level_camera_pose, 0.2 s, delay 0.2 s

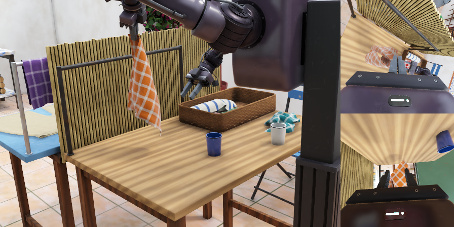R 51 407 1565, -58 61 -54, 68 0 -74, 41. L -136 139 1414, -6 82 56, 42 -49 76, 2. Camera 583, -2 29 96, 100 5 0
R513602641442561446568500426041 L466535603494582556542451576002

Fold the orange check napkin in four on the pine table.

L466535603499582557566458562000
